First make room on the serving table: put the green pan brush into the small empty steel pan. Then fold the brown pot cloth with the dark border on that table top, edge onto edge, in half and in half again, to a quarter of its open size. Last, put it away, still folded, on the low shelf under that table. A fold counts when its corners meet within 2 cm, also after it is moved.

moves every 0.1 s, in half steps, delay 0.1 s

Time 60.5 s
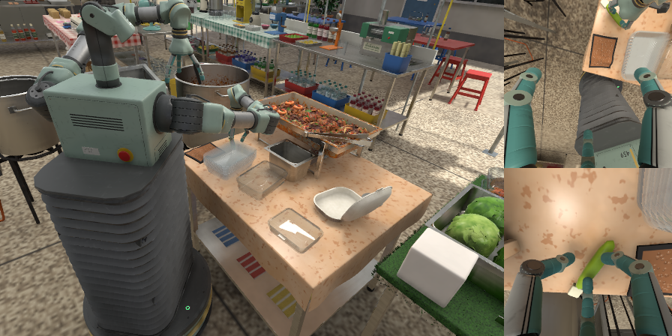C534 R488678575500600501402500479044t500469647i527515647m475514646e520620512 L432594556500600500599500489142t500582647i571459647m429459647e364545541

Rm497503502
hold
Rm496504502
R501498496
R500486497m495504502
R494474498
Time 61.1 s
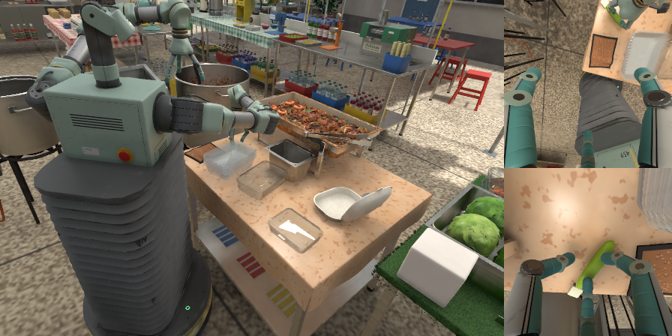C534 R488677575500600500402500479045t500469647i527515647m475515646e520620511 L432594557500600500599500489142t500582647i571459647m429459647e364545541

R486464502
R475468506500502500500m501499500
R466482512e479490524
R468500513e477494523
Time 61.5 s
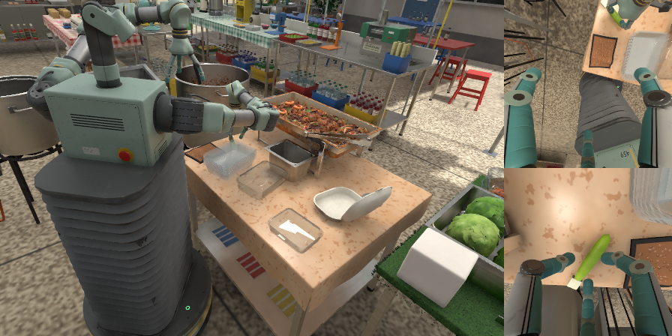C534 R486673576500600500402500480047t500469647i527515647m471517647e519617513 L432594557500600500599500489142t500582647i571459647m429459647e364545541

R477510510
R489510504
hold
R497500498
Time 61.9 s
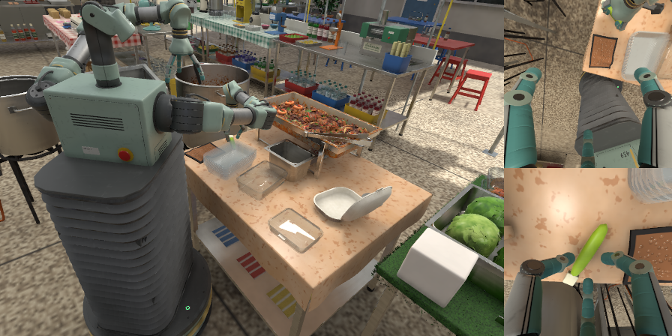C534 R483675578500600500402500480047t500469647i527515647m472516647e517617516 L432594557500600500599500489142t500582647i571459647m429459647e364545541

hold
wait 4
R498494496
hold
R497494498
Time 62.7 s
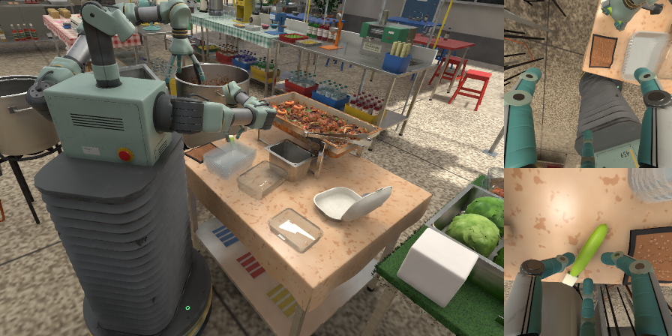C534 R482675577500600500402500480047t500469647i527515647m472516647e517617516 L432594557500600500599500489142t500582647i571459647m429459647e364545541

R497496498
hold
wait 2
R497502498
R497506498
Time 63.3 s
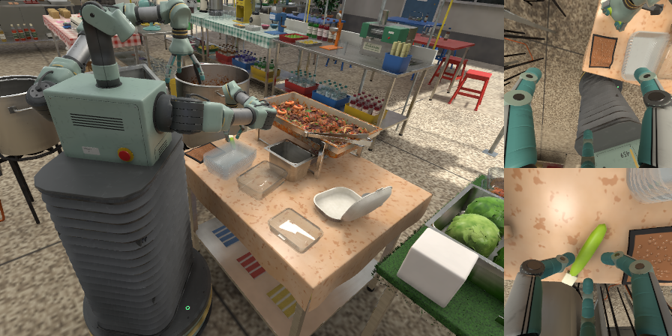C534 R482675577500600500402500480047t500469647i527515647m472516647e517617516 L432594557500600500599500489142t500582647i571459647m429459647e364545541

R497510498
R497510498
R497512498
R498512499
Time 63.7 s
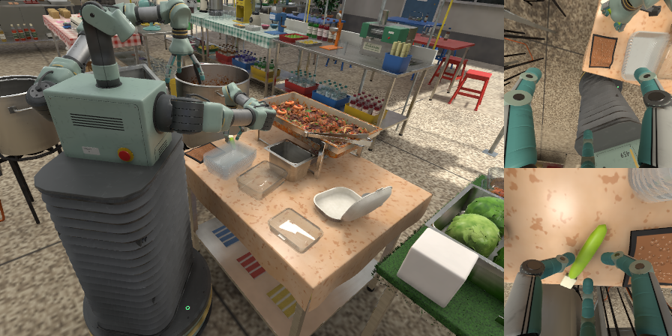C534 R482677577500600500402500480047t500469647i527515647m472516647e516618516 L432594557500600500599500489142t500582647i571459647m429459647e364545541

R498512499
R498510499
R498510496
R500510497
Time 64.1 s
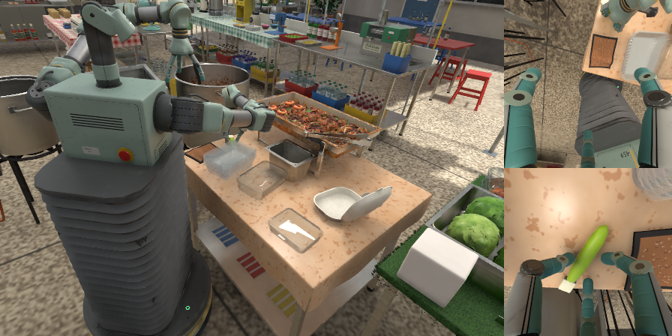C534 R482679577500600500402500480047t500469647i527515647m472516647e516619515 L432594557500600500599500489142t500582647i571459647m429459647e364545541

R498512499
R498512499
R498512499
R500512497
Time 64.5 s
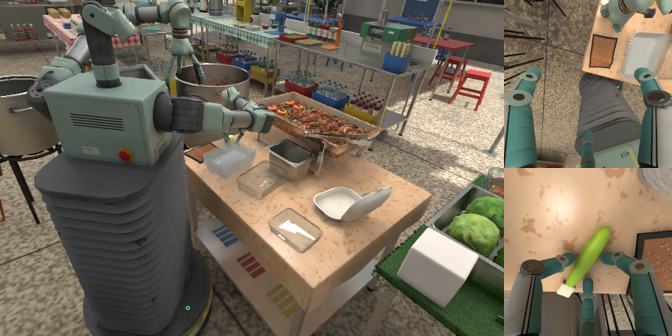C534 R482682577500600500402500480047t500469647i527515647m472516647e515621515 L432594557500600500599500489142t500582647i571459647m429459647e364545541

R498496499m501499500
R498496496
hold
hold
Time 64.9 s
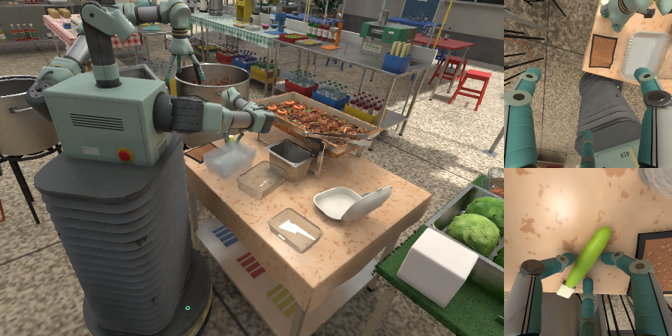C534 R482682577500600500402500480046t500469647i527515647m473515647e515621515 L432594557500600500599500489142t500582647i571459647m429459647e364545541

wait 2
Rt500503500i498499500m503499500
Rt500505500i496498500m505497500
Rt500505500
Rt500505500i496497500m505497500
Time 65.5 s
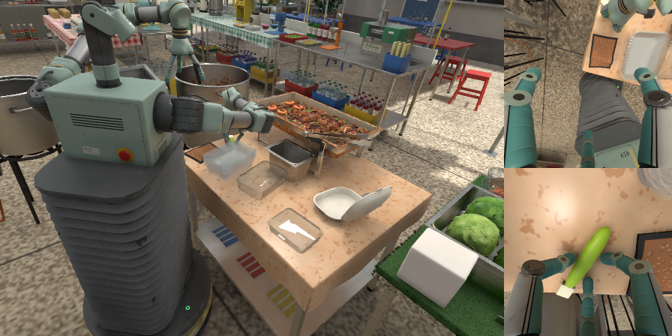C534 R482682577500600500402500480042t500471647i526515647m475514647e515621515 L432594557500600500599500489142t500582647i571459647m429459647e364545541

Rt500505500i496497500m505497500
Rt500505500i496497500m505497500
Rt500503500i495497500m505497500
R498498499t500503499i497498499m503498499
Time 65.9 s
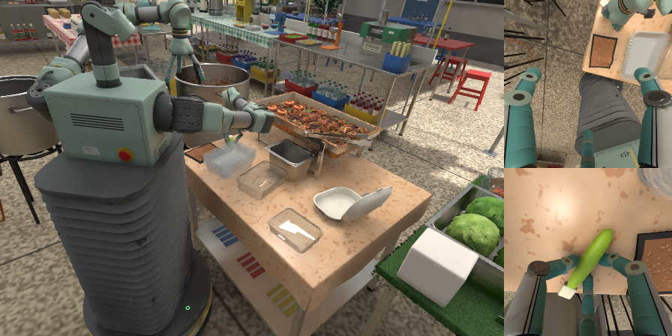C534 R482682577500600500402500480031t500476647i522512647m480511647e515621515 L432594557500600500599500489142t500582647i571459647m429459647e364545541

Rt500507497i492495496m508495496
R498500499t500512495i489493494m512492493
Rt500512495i489492494m512492493
R498500499t500513494m510491494
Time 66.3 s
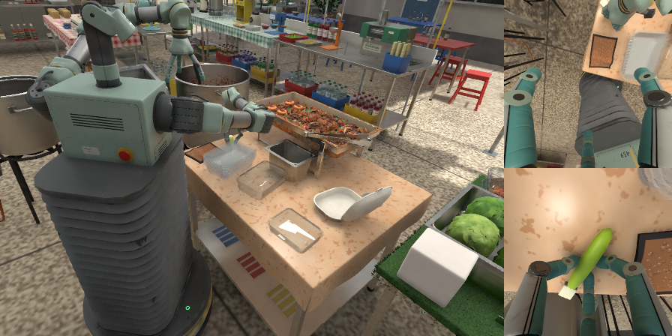C534 R482682577500600500402500480024t500477647i516511645m486510645e515621515 L432594557500600500599500489142t500582647i571459647m429459647e364545541

Rt500513495i494492497m507491496
Rm505491497
Ri495491497m505490496
hold
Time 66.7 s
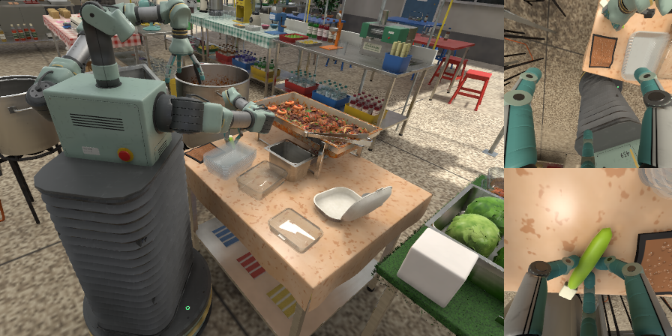C534 R482682577500600500402500480022t500478647i515511645m487510645e515621515 L432594556500600500599500489142t500582647i571459647m429459647e364545541

hold
R498486499m504489496
R500472497
R502450497t500514494i497491497
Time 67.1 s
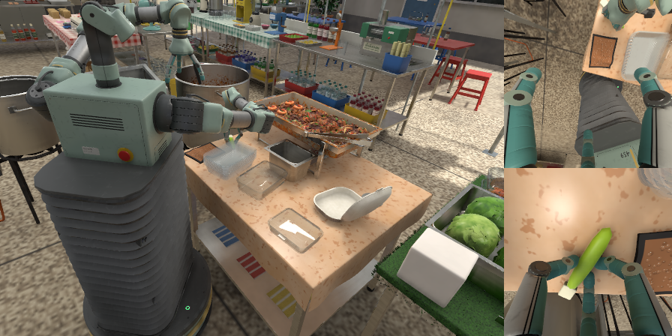C534 R482681577500600500402500480022t500477647i515510645m487509645e515621515 L432594557500600500599500489142t500582647i571459647m429459647e364545541

R508436493
R529430482500496500500m503490497
R554432466497490500500
R579436449491486498500i498491498
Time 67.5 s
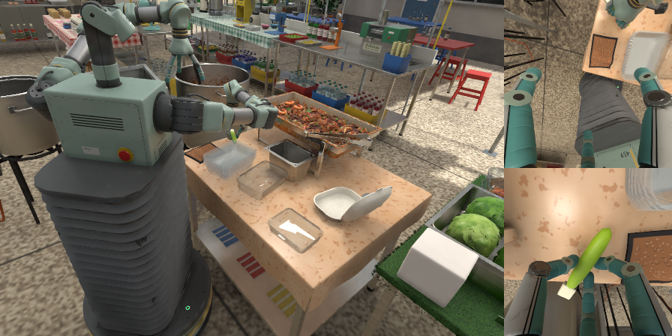C534 R485671576500600500402500479022t500477647i515510645m487509645e518615515 L432594557500600500599500489142t500582647i571459647m429459647e364545541

R588438437487484498500
R590440428482482497500
R588442421485480496500
R586444417492478497500
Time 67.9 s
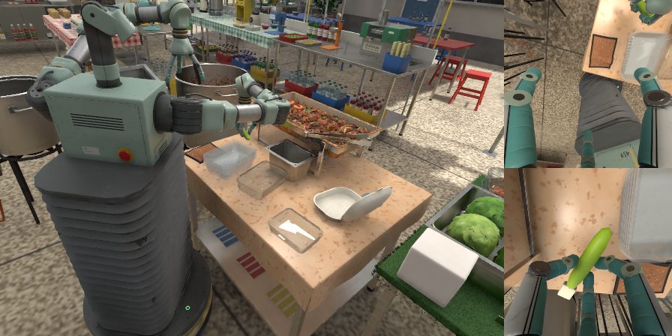C534 R500661565501600492405499469022t500477647i515510645m487509645e528606507 L433594557500600500599500489142t500582647i571459647m429459647e364545541

R588446414501476496500i499490497m502490497
R589452412510474497500
R592458412518472496500
R595466412522474497500
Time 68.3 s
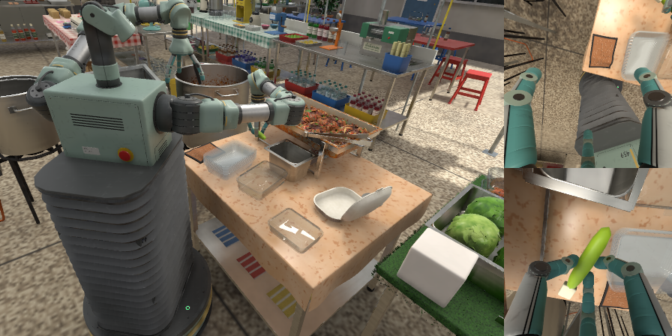C534 R516653550505600495410502456022t500476647i515509645m487509645e539599491 L432594557500600500599500489142t500582647i571459647m429459647e364545541

R596472410522474494500
R598478411520476493500
R597484413519478492500
R590490418514480491500
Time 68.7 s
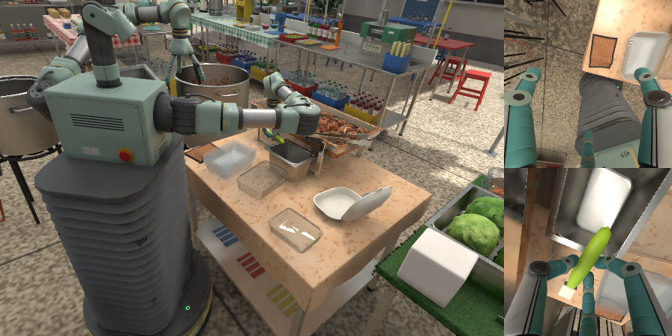C534 R533649535507599509418511443022t500476647i515509645m487509645e547595466 L432594556500600500599500489142t500582647i571459647m429459647e364545541

R581496426510484490500
R566508440506486492500
R551520453504490495500t500516493i498491497
R530528470502494497500
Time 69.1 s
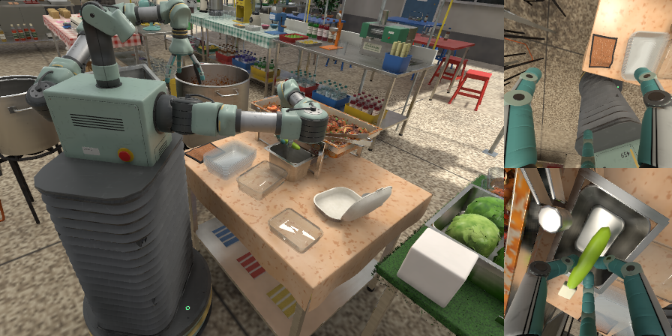C534 R547649523511598515425518436022t500476647i515509645m487509645e548590446 L432594556500600500599500489142t500582647i571459647m429459647e364545541

R515528484
R503520492
hold
hold
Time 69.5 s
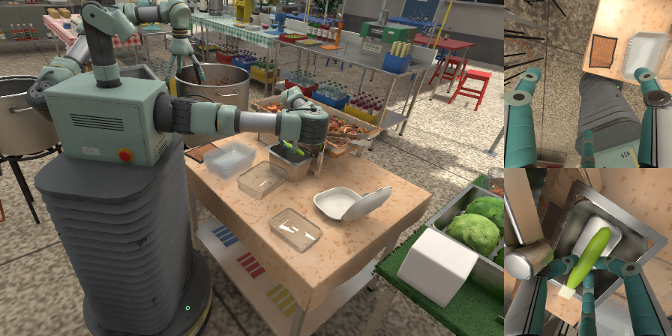C534 R550654521512598516427520435022t500476647i515509645m487509645e548589441 L432594557500600500599500489142t500582647i571459647m429459647e364545541

hold
hold
R498510499
R500524497
R498542496
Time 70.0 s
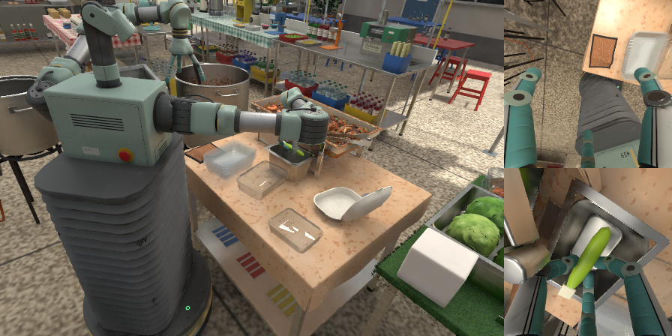C534 R550655521512598516427520435022t500476647i515509645m487509645e548589441 L432594557500600500599500489142t500582647i571459647m429459647e364545541

R499552494
R499562494
R502568494
R502566494
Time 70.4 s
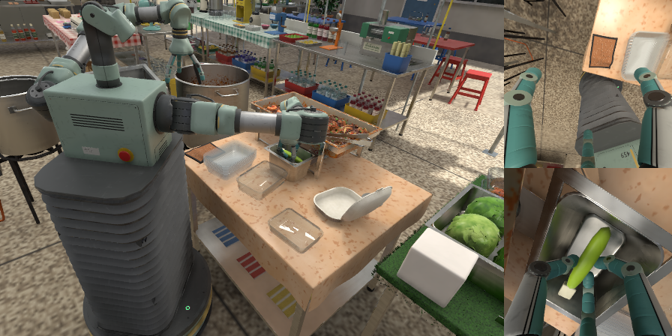C534 R550665520512598516427519435022t500476647i515509645m487509645e548590442 L432594557500600500599500489142t500582647i571459647m429459647e364545541

R500560493
R499550494
R499542494
R500530497
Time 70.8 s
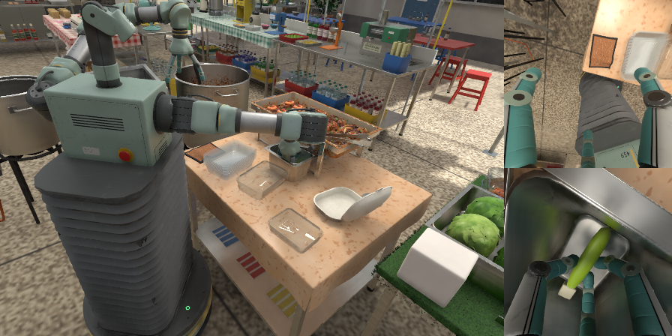C534 R551676519512598516427519435022t500476647i515509645m487509645e548592444 L432594557500600500599500489142t500582647i571459647m429459647e364545541

R500518497
R498508499
hold
hold
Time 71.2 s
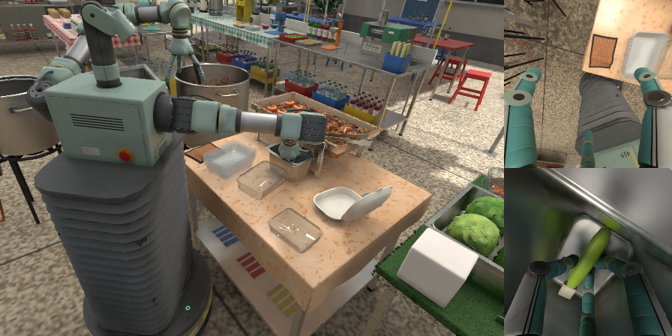C534 R551680519512598516427520435022t500476647i515509645m487509645e548593445 L432594557500600500599500489142t500582647i571459647m429459647e364545541

hold
Rt500512495i498495499m503495498
Rt500504498i500498499m500497499
Rt500499500i501500500m499500500
Rt500498500i502501500m498501500
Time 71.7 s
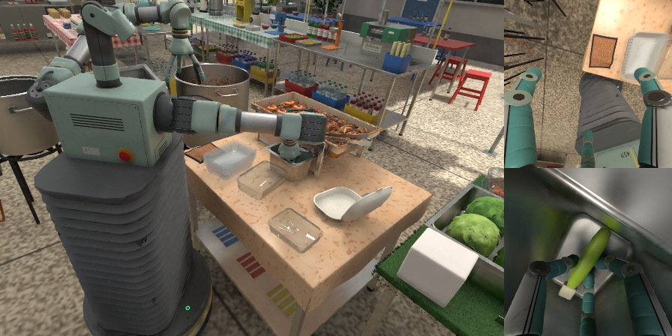C534 R551680519511598516426519435023t500476647i515510645m487509645e548593445 L432594557500600500599500489142t500582647i571459647m429459647e364545541

Rt500497500i503501500m496501500
Rt500496500i504502500m495502500
Rt500497500i505502501m492503501
Rt500500499i505502501
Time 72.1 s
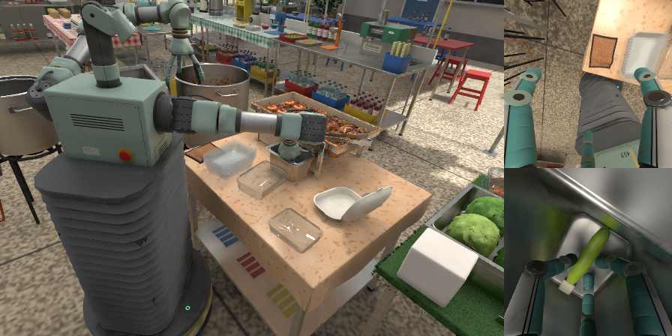C534 R551680519511598516426519435029t500472647i518511645m484510645e548593445 L432594557500600500599500489142t500582647i571459647m429459647e364545541

Ri504502501m495502501
hold
hold
hold
R497484498 L498504496500494500500t500492500i493504500m507504500
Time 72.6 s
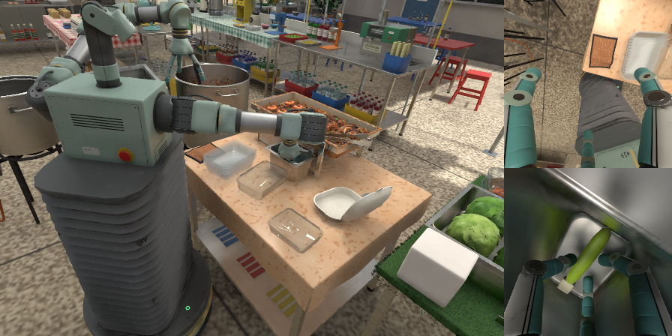C534 R551680519511598516426519435038t500472646i523513646m477513646e548593445 L432594557500600500599500489142t500582647i571459647m429459647e364545541

R498470499 L499514492500486500500t500488500i489506500m511506500
R497452500 L500524487500476500500t500489500i490506500m510506500
R496438502 L499532484500470500500t500491500i491505500m509505500
R495420504 L499538482500464500500t500494500i490506500m510506500
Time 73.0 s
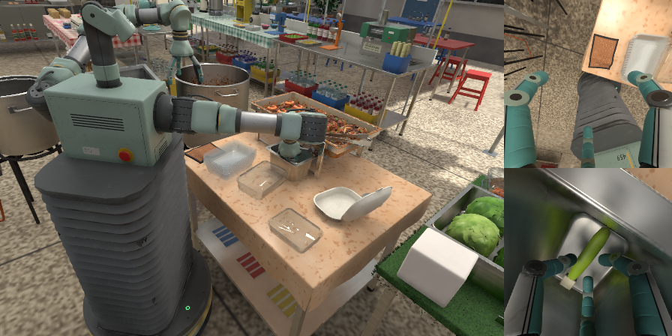C534 R551676519512598516426520435038t500472646i523513646m477513646e548592444 L433596556500600500600500496126t500571647i561465647m439465647e364547542

R494406505 L500540480500462500500t500495500i490506500m510506500
R494392505 L502540481501460498500t500495500i491505500m509505500
R491386508 L502542481500460500500t500493500i490506500m510506500
R472396517498502503500 L502542481500460500500t500492500i490506500m510506500
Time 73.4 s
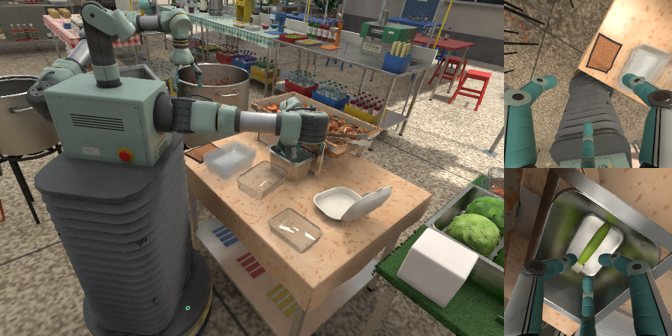C534 R550661520512598517427520435038t500472646i523513646m477513646e548590441 L433604553500600500598500518104t500564647i550471647m450471647e363551545

R448416528494506508500 L503542480500460500500t500492500i490506500m510506500
R420450542490510513500 L502542481500460500500t500492500i490506500m510506500
R404478550489514517500 L502542481500460500500t500492500i490506500m510506500
R394496557488516519500e498526604 L502542481500460500500t500491500i489506500m511506500
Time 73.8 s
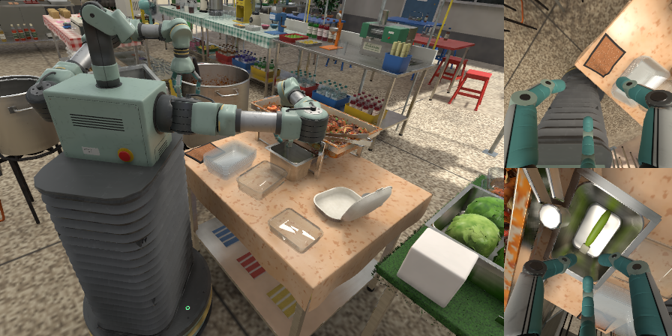C534 R543647525509599514424515437038t500472646i523513646m477513646e548590447 L434611550500600500591500541080t500554647i539478647m461478647e364557547

R392504559488516516500e491526611 L500540480501462498500t500490500i490506500m510506500
R391506560484514511500e485520619 L501540478500462500500t500488500i495503500m505503500
R391506560482510507500e475522629 L500542480500460500500t500488500i496502500m504502500
R393506562482506504500 L502542481500460500500t500488500
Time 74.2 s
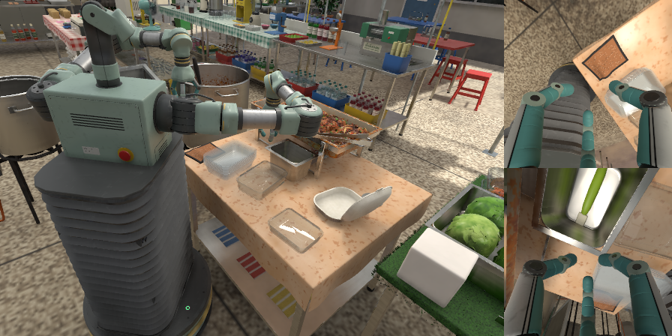C534 R525647535500600506418503444038t500472646i523513646m477513646e547595465 L434619547500600500579500561055t500542647i528484647m472484647e364563549

R392506563483502499500 L502542481500460500500t500495498i491505497m509505497
R391508560482498497500 L503540480500460500500t500497500i499500500m501500500
R390510559484494495500 L503540480500460500500t500498500
R391516558488490496500 L501542478500460500500
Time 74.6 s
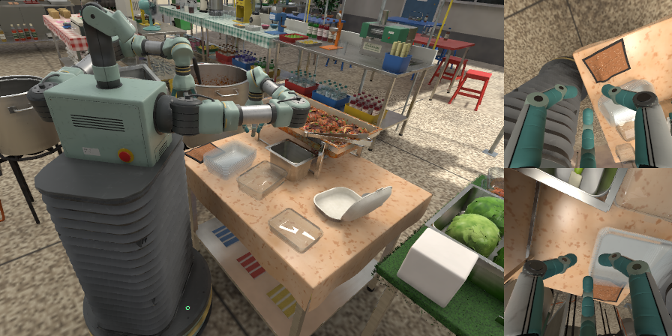C534 R506649546499600495416496445038t500472646i523513646m477513646e540598488 L435626544500600500562500579040t500532646i523487646m477487646e365569551

R390520555492486497500 L502542481501460498500i502499500m498499500
R393528552498482499500 L502544481500460500500
R392534549503480500500 L503544482500460500500e510550507
R400540542509482502500 L502548484500460500500e511552506
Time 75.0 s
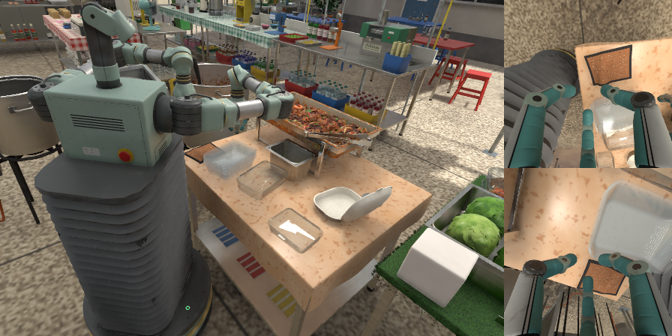C534 R488653556502599489420495440038t500472646i523513646m477513646e529600507 L436634541500600500541500591044t500530647i526485647m474485647e367576552

R408544538510484503500 L504554488500460500500e509554504
R424546530514486505500 L503560492500460500500e510558503
R438544526515488504500 L504562495500462500500
R455540516512490504500 L505564496501462498500
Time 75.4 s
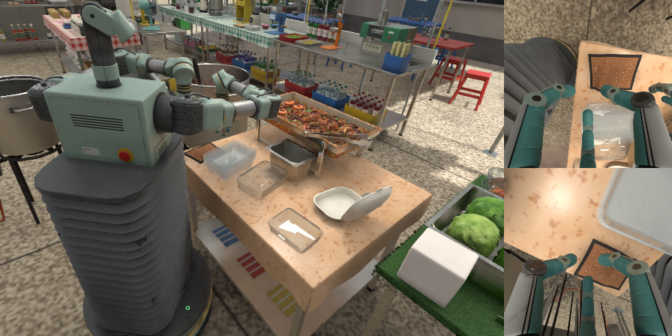C534 R472661563502600494427497431038t500472646i523513646m477513646e520606516 L437644539500600499518501598044t500530647i526485646m474485646e368585553

R467534510510494503500 L505566496501460498500
R482522504506496502500 L505566496500460500500
L505566496500460500500
R496500499 L504560498500464500500
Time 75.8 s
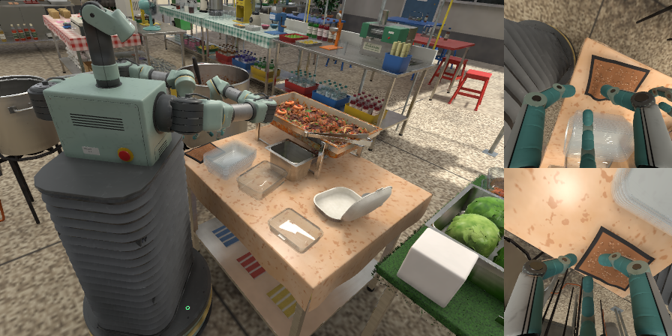C534 R466667566500600500430500428038t500472646i523513646m477513646e517611518 L438655539500600500495500600044t500530647i526485646m474485646e369595553

L504552498501470498500
L501538498502478501500
L501526498502484501500
L501512498500490500500
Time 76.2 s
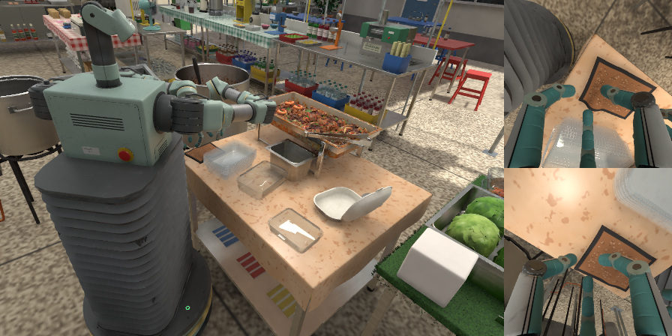C534 R465668566500600500431500428038t500472646i523513646m477513646e516612518 L439665539500600500476500597044t500530647i526485646m474485646e370603552

L498504499
hold
hold
hold
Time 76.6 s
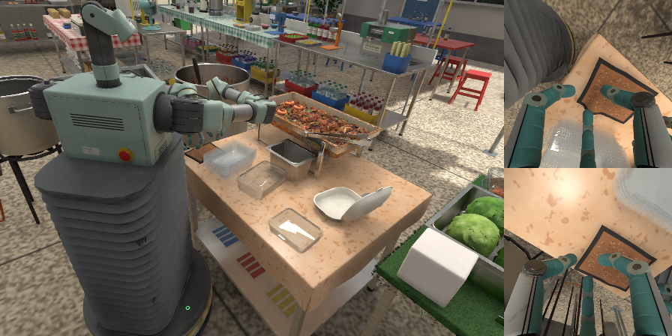C534 R465668566500600500431500428038t500472646i523513646m477513646e516612518 L439667539500600500471500596044t500530647i526485646m474485646e370605551

hold
hold
L498496496
L497494498
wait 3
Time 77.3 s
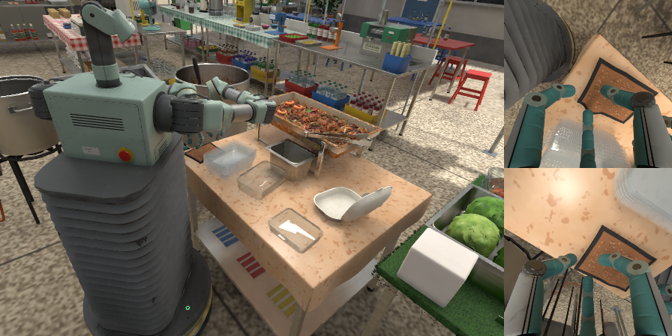C534 R465668566500600500431500428038t500472646i523513646m477513646e516612518 L439667539500600500472500596044t500530647i526485646m474485646e370605552

R498518499t500498500i503502500m497502500 L500518497
R501540498 L500540497
R501560498t500498500 L500560497
R501564498 L498564499
R500552500 L498552499
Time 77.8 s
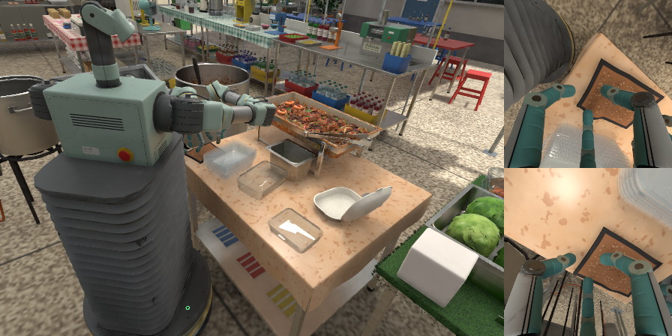C534 R466673566500600500431500428043t500470646i526515646m475515646e516615517 L439673539500600499472500596044t500530647i526485646m474485646e370608551

R498536499 L498536499
R498518499 L497518498
hold
hold
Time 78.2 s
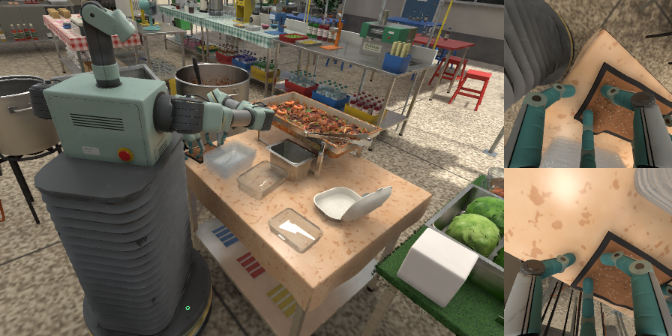C534 R466681566500600500431500428044t500470646i526515646m474515646e515619516 L439680539500600499472500596044t500530647i526485646m474485646e370613550

R500498497
hold
Ri500500501
Rm500500501
L498498499
R498500499 L498500499
R498502499 L498504499
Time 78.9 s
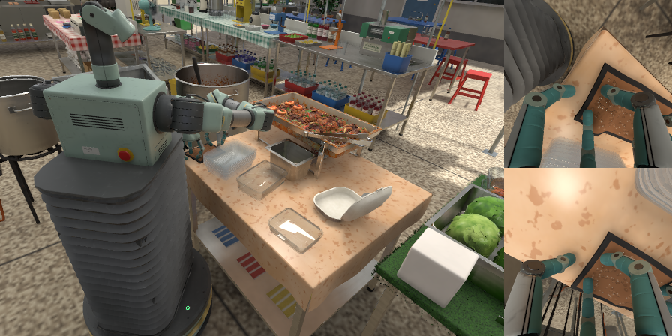C534 R466681566500600500431500428044t500470646i525515647m474515647e515619516 L439681539500600500472500596044t500530647i526485646m474485646e370614550

L500506497
R498502499 L500506497
Ri501500500
L498502499
hold
